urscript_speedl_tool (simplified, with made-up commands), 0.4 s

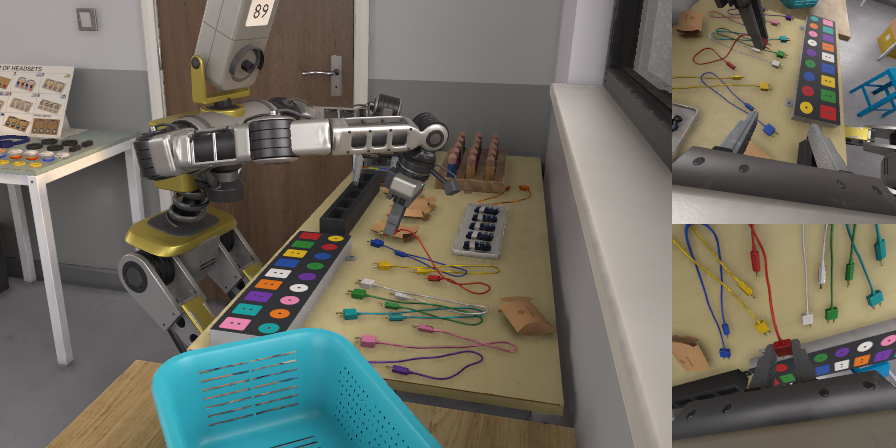R 113 455 1236, -29 95 11, -35 0 -94, 22. L 86 422 1455, -18 68 -71, -97 0 25, 70. Base. Camera 1320, 0 34 94, 100 0 0

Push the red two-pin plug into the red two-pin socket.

right: speedl(in_tool([0.019, 0.006, -0.264, -0.16, 0.72, -0.88]), a=5)
right: rq_move(255)
left: speedl(in_tool([0.000, 0.000, 0.000, 0.00, 0.00, 0.00]), a=5)
left: rq_move(93)
set_base([0.000, 0.000, 0.000])
